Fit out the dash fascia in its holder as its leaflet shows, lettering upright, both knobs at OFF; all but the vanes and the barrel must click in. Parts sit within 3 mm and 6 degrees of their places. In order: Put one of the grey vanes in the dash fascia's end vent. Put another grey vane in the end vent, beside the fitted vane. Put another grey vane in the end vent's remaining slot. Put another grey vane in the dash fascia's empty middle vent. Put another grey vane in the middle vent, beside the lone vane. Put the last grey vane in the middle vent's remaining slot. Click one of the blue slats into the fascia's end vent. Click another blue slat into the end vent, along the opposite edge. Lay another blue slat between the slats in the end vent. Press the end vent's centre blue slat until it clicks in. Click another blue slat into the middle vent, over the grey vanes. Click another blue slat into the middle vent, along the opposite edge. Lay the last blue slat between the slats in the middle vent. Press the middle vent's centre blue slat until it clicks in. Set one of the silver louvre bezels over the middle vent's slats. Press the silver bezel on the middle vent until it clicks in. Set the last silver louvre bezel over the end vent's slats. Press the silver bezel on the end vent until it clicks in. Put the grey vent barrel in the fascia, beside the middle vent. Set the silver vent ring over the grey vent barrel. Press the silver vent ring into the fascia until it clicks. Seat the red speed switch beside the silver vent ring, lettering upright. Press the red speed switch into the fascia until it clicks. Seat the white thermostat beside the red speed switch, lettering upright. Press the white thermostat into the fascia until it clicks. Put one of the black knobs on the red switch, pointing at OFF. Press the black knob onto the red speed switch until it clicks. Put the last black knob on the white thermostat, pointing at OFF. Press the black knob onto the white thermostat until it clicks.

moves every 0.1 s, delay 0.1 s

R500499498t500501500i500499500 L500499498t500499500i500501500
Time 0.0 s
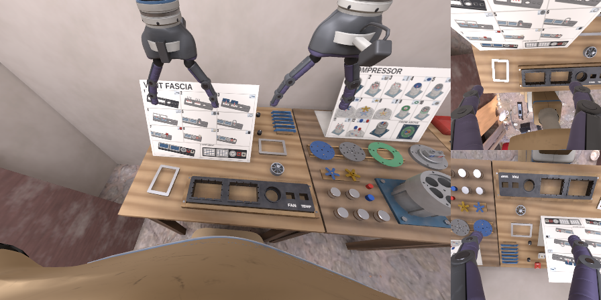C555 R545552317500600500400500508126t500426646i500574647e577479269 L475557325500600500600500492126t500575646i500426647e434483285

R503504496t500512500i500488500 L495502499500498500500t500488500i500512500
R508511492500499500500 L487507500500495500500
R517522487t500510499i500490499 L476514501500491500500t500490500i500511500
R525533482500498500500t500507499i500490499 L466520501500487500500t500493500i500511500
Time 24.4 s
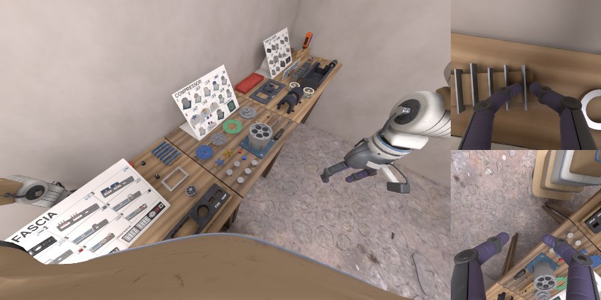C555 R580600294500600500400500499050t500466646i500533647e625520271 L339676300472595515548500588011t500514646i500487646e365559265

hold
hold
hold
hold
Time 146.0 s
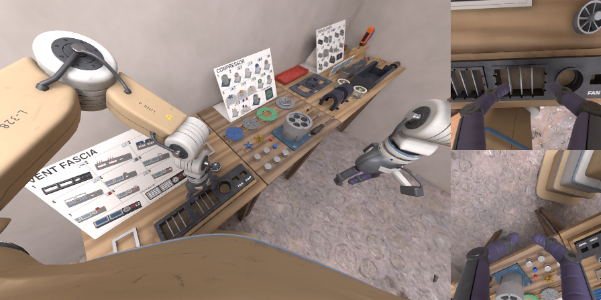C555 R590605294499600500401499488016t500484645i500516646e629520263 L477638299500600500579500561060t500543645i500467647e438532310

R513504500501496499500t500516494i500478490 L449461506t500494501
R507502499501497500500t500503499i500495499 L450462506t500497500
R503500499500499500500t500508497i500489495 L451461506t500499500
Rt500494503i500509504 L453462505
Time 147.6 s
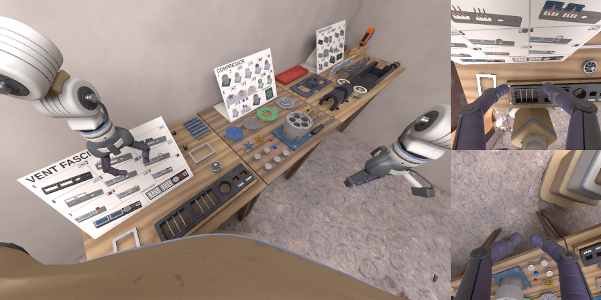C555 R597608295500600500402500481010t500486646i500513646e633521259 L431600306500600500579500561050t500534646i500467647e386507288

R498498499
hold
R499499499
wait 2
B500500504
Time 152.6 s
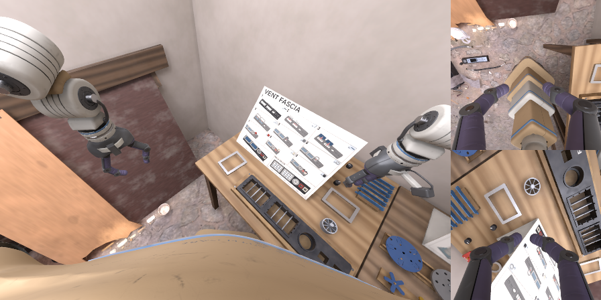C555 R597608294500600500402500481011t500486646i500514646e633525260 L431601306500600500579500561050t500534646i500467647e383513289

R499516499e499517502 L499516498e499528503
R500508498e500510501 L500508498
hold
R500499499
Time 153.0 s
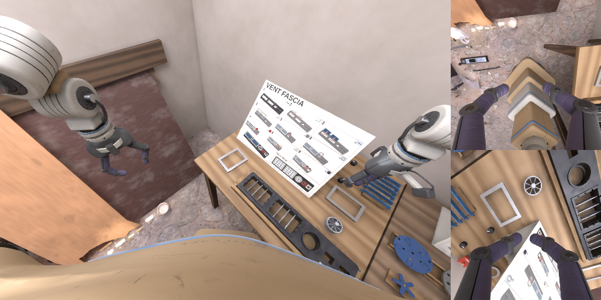C555 R597608294500600500402500481011t500486646i500514646e634526259 L431600306500600500579500561050t500534646i500467647e382520290

hold
hold
R508503499500497500500
R519508499500494500500e505500490
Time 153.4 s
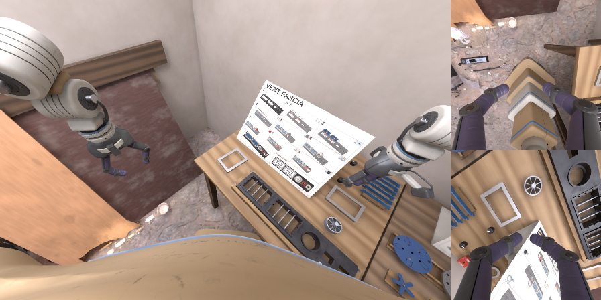C555 R597608294500600500402500481011t500486646i500514646e634527259 L431601306500600500579500561050t500534646i500467647e382520291

R535514499500490500500e508498482
R546518500501486500500
R554522500501483500500
R555524500501483499500
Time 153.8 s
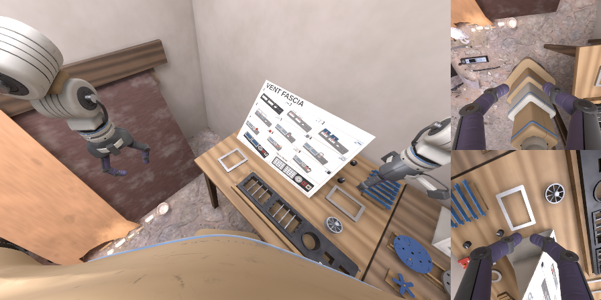C555 R612614295499600500406499465011t500486646i500514646e637527252 L431600306500600500579500561050t500534646i500467647e382520291

R557525501501483499500
R555523501501483499500
R553525500501483499500
R546526500501485498500
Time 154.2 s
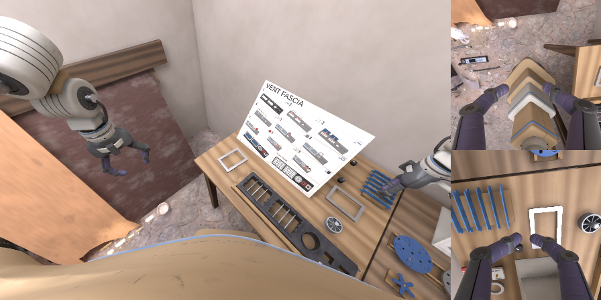C555 R635625295498600500418498443011t500486646i500514646e639533247 L431600306500600500579500561050t500534646i500467647e382520291

R531529500501490498500
R515529500501495499500
R504524500
R500516500
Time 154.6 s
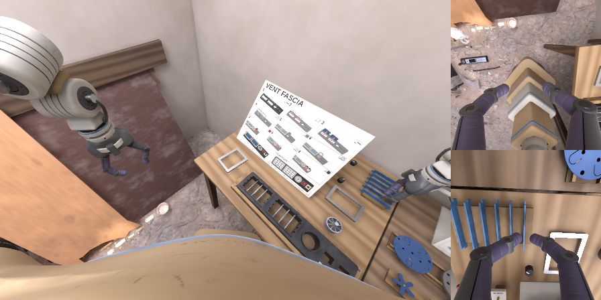C555 R647638295499600499425499434011t500486646i500514646e638537250 L431600306500600500579500561050t500534646i500467647e382520291

R499506499
R499501499
hold
hold
hold
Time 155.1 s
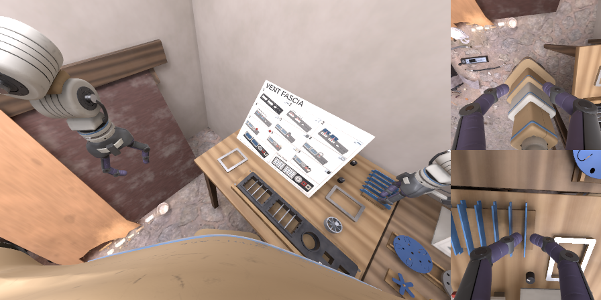C555 R647641295500600500425500434011t500486646i500514646e638539251 L431600306500600500579500561050t500534646i500467647e382520291

hold
R499498500
hold
R498498500
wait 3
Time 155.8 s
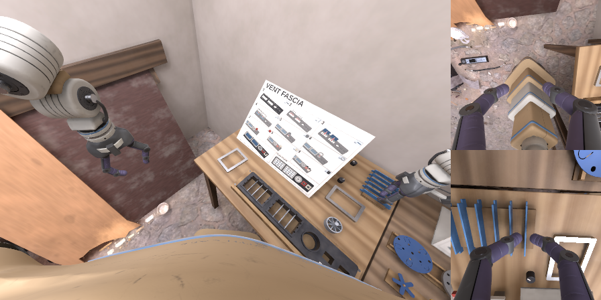C555 R647641296500600500425500434011t500486646i500514646e638539251 L431600306500600500579500561050t500534646i500467647e382520291

R498503499500500499500
R498508500
R498509500
R499507499
R499503499
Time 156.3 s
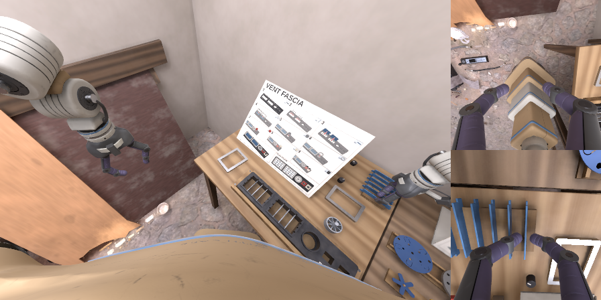C555 R647644296500600500425500434011t500486646i500514646e637541253 L431600306500600500579500561050t500534646i500467647e382520291

hold
hold
Rt500505500i500496500
hold
Rt500505500i500496500
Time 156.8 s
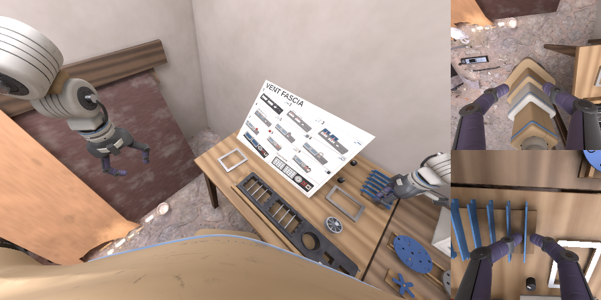C555 R647645296500600500425500434009t500487646i500513646e637541253 L431600306500600500579500561050t500534646i500467647e382520291

Rt500505500i500496500
Rt500504500i500496500
Rt500501499i500499499
Rt500506496i500490495
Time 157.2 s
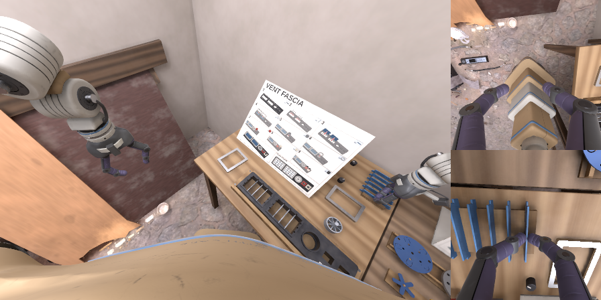C555 R647645296500600500425500434000t500493647i500510647e637541253 L431600306500600500579500561050t500534646i500467647e382520291

Rt500512493i500482490
R499497499t500515492i500477488
R499490499i500478489
R498479499i500479489
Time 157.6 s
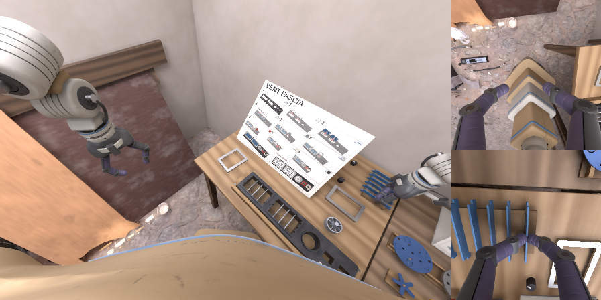C555 R647645296500600500425500434000t500494645i500508645e637541253 L431600306500600500579500561050t500534646i500467647e382520291

R492466498
R484459496500499500500
R467466492
R451479488499498500500
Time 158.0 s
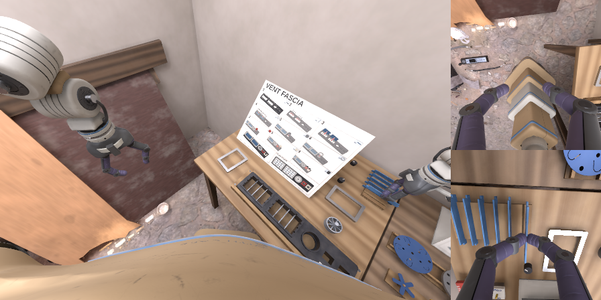C555 R644634295501600501425501433000t500494645i500508645e639537248 L431600306500600500579500561050t500534646i500467647e382520291

R443488487
R439492487499498501500
R439493487499498501500
R438494487500498501500
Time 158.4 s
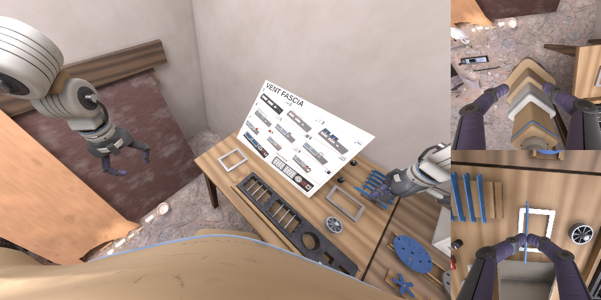C555 R623628291501600501427501432000t500494645i500508645e640536246 L431600306500600500579500561050t500534646i500467647e382520291

R439496491
R438498496
R437500503 L499499499
R439501508499501501500e465497556
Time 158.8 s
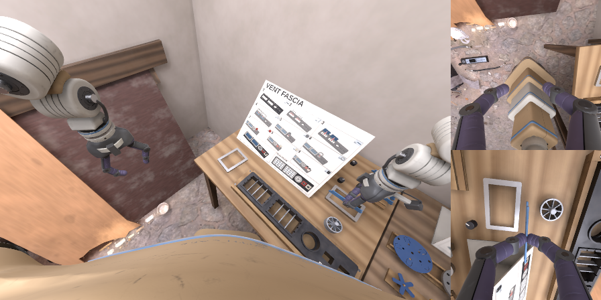C555 R598626288501600501428502430000t500494645i500508645e635535259 L431600306500600500579500561050t500534646i500467647e382520291

R439502509e456499555
R438502509499502501500e451502551
R438503509e447499546
R440502509500501501500e444495539
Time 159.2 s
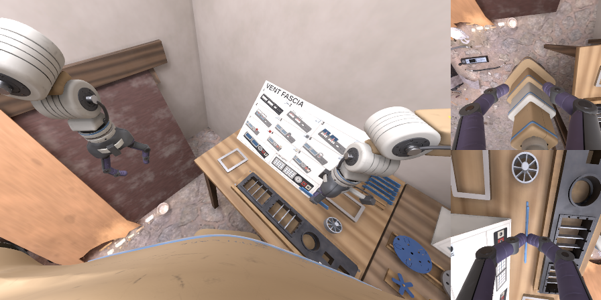C555 R573628292501600500427501431000t500494645i500508645e618535281 L431601306500600500579500561050t500534646i500467647e382520291

R441502510501501501500e443496532
R441502510500502501500
R443502509
R447504508500501500500
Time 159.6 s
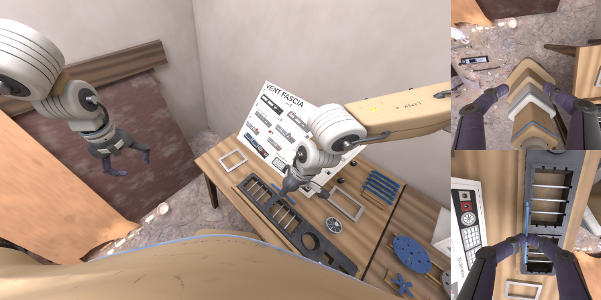C555 R548630297501600500426500433000t500494645i500508645e594534295 L431601306500600500579500561050t500534646i500467647e383521291

R455506507501501500500
R467509504
R483511502
R495512500
